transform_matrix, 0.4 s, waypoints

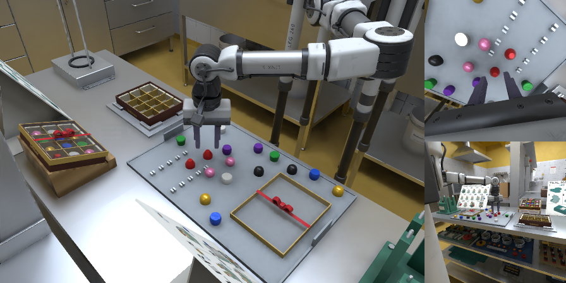R 717 -44 57, -1 0 -100, 66 -75 0, 37. Camera 1209 397 604, -59 -50 -63, -66 75 1
matrix: 0.754 0.657 -0.008 0.717 0.657 -0.754 -0.002 -0.044 -0.007 -0.004 -1.000 0.057; gripper: 0.037

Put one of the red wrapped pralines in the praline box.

matrix: 0.755 0.656 -0.007 0.715 0.656 -0.755 -0.001 -0.044 -0.007 -0.004 -1.000 0.026; gripper: 0.034
